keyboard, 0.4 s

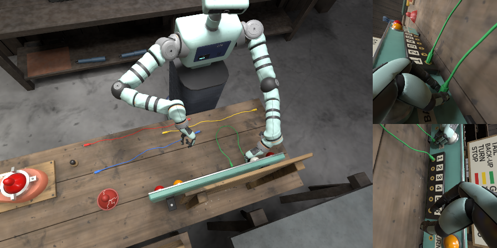R 73 986 341, -20 88 -42, 89 -1 -45, 12, tips 13 22 105, 13 56 105, 5 37 63. L 413 1071 277, 10 91 -41, 95 4 32, 1, tips 17 -28 104, 14 -46 106, 6 -38 53. Base. Camera 1128, 7 91 42, 100 -8 0

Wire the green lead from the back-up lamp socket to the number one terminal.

R> x1 L> f1 s1 x1 thumb 3 0 0 index 0 1 -1
